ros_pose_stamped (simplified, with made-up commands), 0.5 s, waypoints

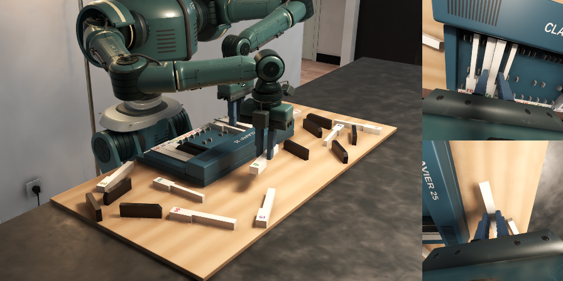R 552 -190 85, 0 -1 -100, 98 19 0, 15. L 339 -10 62, 2 0 -100, -1 -100 0, 21. Base. Camera 1138 -1120 587, -57 72 -40, 78 62 -1
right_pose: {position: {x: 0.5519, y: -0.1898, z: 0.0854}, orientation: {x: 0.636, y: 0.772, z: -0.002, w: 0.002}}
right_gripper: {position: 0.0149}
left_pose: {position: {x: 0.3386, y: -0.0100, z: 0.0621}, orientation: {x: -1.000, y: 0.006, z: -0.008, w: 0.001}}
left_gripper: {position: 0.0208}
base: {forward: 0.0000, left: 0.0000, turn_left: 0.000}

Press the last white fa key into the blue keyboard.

right_pose: {position: {x: 0.5517, y: -0.1895, z: 0.1078}, orientation: {x: 0.638, y: 0.770, z: -0.002, w: 0.002}}
right_gripper: {position: 0.0000}
left_pose: {position: {x: 0.3384, y: -0.0110, z: 0.0722}, orientation: {x: -1.000, y: 0.006, z: -0.002, w: 0.003}}
left_gripper: {position: 0.0000}
base: {forward: -0.0002, left: 0.0003, turn_left: 0.000}
